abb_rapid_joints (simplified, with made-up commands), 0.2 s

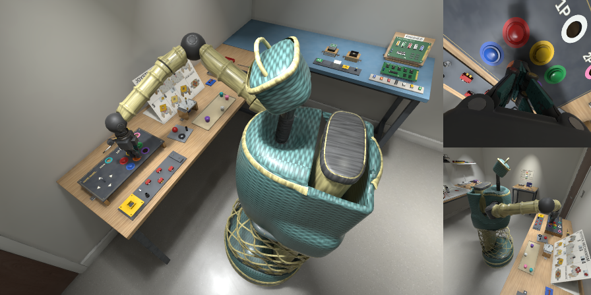R joints 115 17 62 96 114 68 -131, 733 70 77, 0 1 -100, 33 -94 -1, 0. Torso joints 522. Base. Camera 28 513 980, 27 -55 -79, -93 -37 -5
MoveAbsJ [115.2,16.6,61.5,95.7,114.0,68.5,-130.9], v10, fine, tool0;
g_MoveTo 0.0;
Set_torso [521.7];
Set_base [0.0,0.0,0.0];

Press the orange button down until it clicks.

MoveAbsJ [114.3,16.4,61.1,95.5,113.4,67.8,-130.9], v30, fine, tool0;
g_MoveTo 0.3;
